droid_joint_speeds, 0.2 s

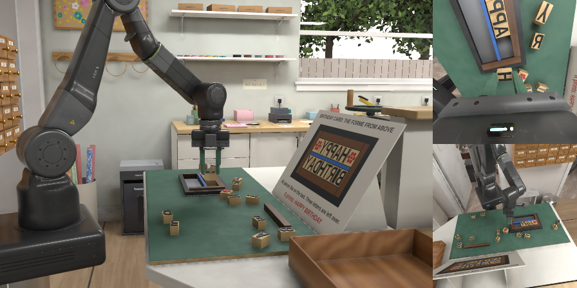R joints -9 33 95 -1 53 -55, 513 1 88, 0 -1 -100, 90 -44 0, 33. Torso joints 482. Camera -27 -1054 355, 46 87 -16, 88 -47 0

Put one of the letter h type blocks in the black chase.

[-0.34, 0.23, -0.29, 0.00, 0.06, -0.14, 0.77, 0.000]
